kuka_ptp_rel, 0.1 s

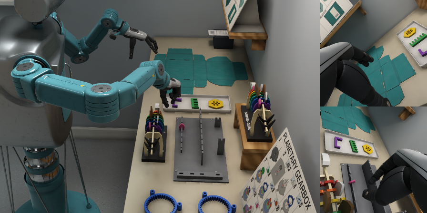R joints 105 45 -100 107 76 -47 32, 539 -117 181, 0 8 -100, 79 61 5, 5, tips 15 33 124, 15 62 125, 6 43 73. L joints 24 39 3 137 33 -96 26, 471 307 187, 21 0 -98, -98 0 -21, 96, tips 15 12 123, 21 -106 124, 4 -106 125. Torso joints 277. Base. Camera 360 -1424 1013, 9 84 -54, 99 -11 0

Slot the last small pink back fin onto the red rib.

R: PTP_REL {A1 -2.04, A2 -2.66, A3 2.03, A4 -5.93, A5 8.03, A6 -0.39, A7 -13.58}
R: GRIP(5.3)
